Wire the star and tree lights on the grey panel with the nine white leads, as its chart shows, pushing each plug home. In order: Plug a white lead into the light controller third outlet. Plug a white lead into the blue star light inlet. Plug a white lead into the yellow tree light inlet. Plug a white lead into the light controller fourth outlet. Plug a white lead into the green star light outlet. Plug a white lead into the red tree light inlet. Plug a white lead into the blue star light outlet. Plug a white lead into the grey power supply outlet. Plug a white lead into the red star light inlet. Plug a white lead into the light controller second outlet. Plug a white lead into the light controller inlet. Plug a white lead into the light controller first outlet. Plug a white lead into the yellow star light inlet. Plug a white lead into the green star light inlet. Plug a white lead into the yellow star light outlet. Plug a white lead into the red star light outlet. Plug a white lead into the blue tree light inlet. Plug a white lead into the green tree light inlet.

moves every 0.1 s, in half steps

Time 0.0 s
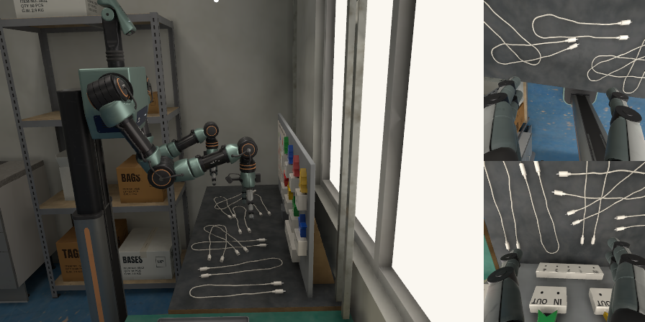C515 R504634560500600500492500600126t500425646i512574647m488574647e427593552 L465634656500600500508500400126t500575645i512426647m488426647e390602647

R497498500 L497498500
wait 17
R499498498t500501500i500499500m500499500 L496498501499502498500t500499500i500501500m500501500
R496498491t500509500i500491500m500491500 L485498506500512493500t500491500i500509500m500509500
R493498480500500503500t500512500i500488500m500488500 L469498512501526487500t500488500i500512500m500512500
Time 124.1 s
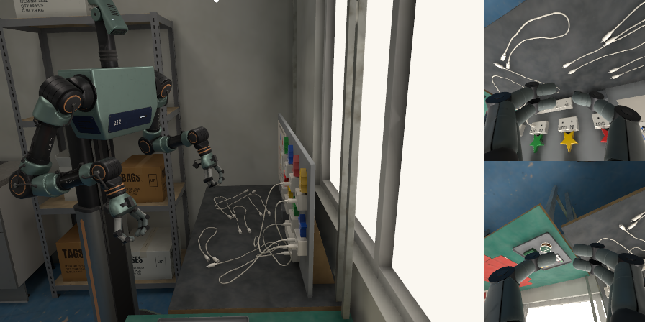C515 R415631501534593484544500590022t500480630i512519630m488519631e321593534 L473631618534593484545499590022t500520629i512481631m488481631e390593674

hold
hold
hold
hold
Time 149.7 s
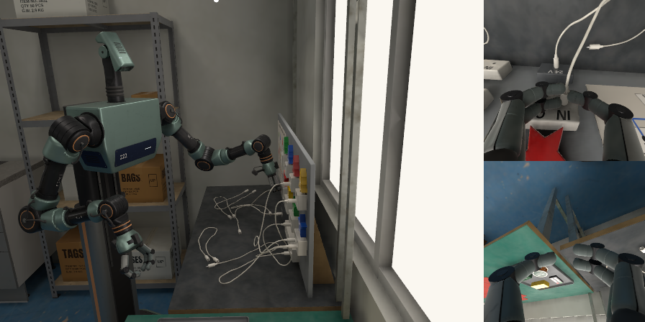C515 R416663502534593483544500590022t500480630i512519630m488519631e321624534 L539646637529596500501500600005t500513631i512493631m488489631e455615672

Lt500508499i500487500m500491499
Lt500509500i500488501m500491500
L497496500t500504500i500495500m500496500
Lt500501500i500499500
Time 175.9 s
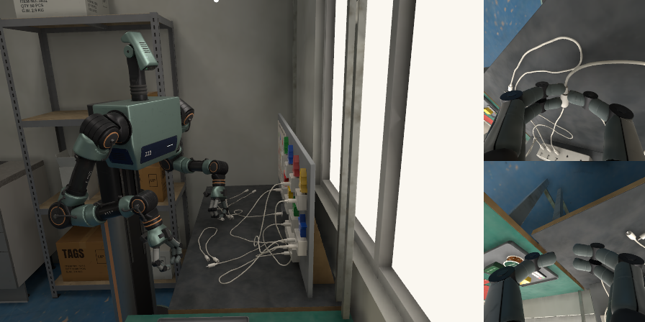C515 R438663510534593484542500591022t500480630i512519630m488519631e344625541 L472671616500590456551538577004t500513630i512493631m488490632e407622686

L555500406485464503500
L565500412485464503500
L573502420486466505500
L584504439488468504500t500483488i500513492m500516491
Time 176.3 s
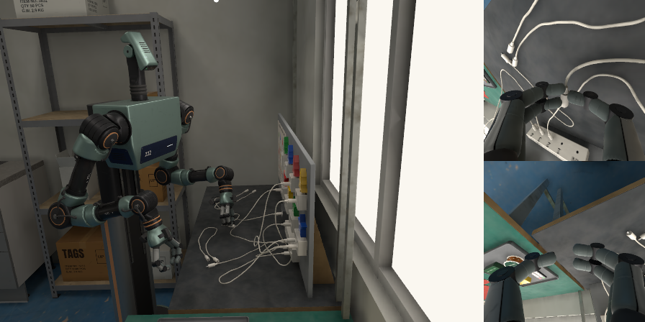C515 R438663510534593484542500591022t500480630i512519630m488519631e344625541 L486672597509585448529547583004t500513631i512493631m488490632e409630661

L594504457487470502500t500481486i500514491m500517489
L606504476488472501500t500479484i500516489m500519488
L609504491488474501500
L609504498490476500500
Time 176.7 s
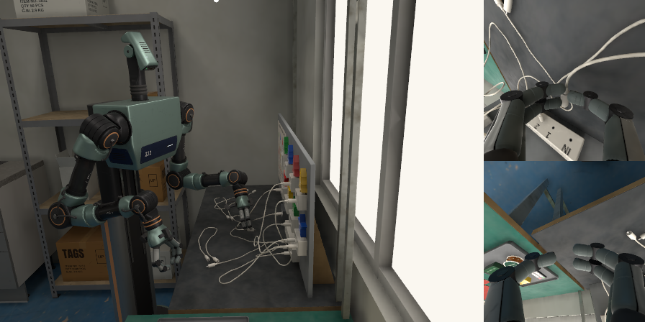C515 R438663510534593484542500591022t500480630i512519630m488519631e344625541 L507673590518581444512554583004t500513631i512493631m488490632e425633657

L602506501490480500500
L589504500493484500500
L568502503496488498500
L537500500
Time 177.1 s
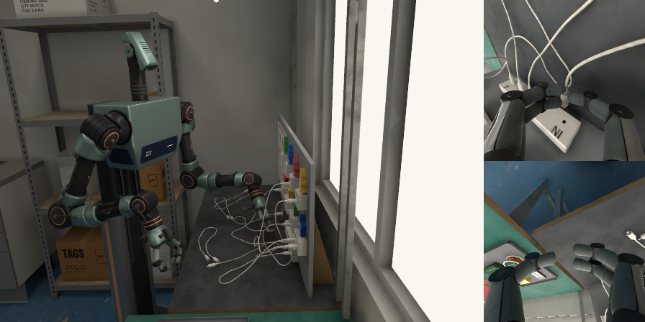C515 R438663510534593484542500591022t500480630i512519630m488519631e343625541 L526674590525578443502559581004t500513631i512493631m488490632e440633658

L511498502499498498500t500481486i500514491m500517489
Lt500484489i500512493m500515492
hold
Lm500515491
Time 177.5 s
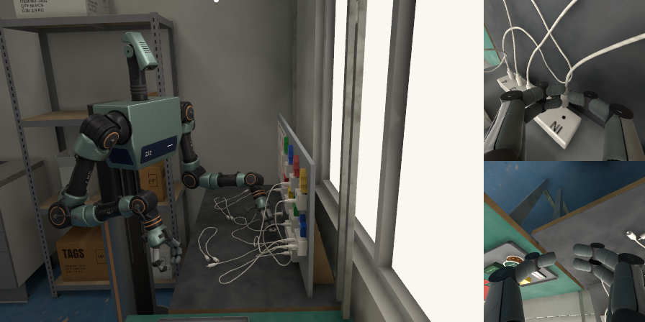C515 R438663510534593484542500591022t500480630i512519630m488519631e343625541 L527674590525578443502559581004t500513631i512494631m488490632e441633658

hold
L506498501
L518498502501500502500
L527498503
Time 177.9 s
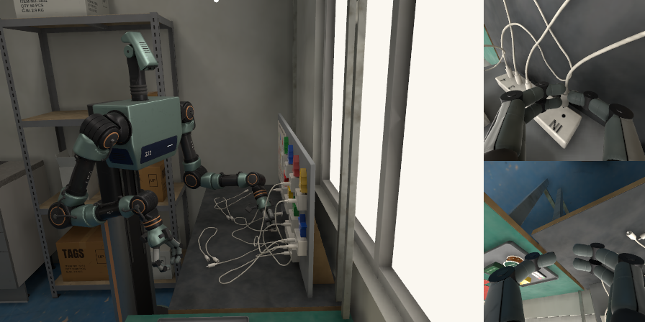C515 R438663510534593484542500591022t500480630i512519630m488519631e344625541 L530674590525578443501559581004t500513631i512494631m488490632e443633658

L528498502
L524498502
L517496500
L510496500
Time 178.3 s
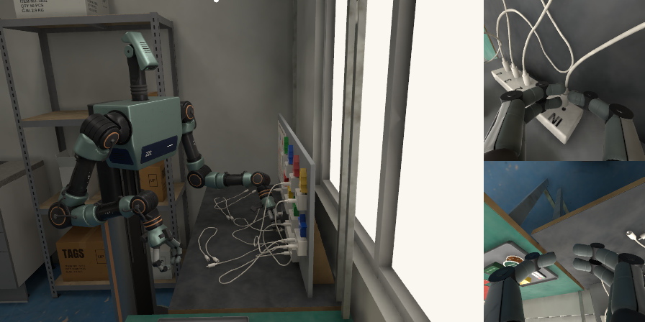C515 R438663510534593484542500591022t500480630i512519630m488519631e344625541 L534674590525578443501559581004t500513631i512494631m488490632e448632657

L510496500
L511498502
L514498502
L517496503t500482488i500513492m500516491
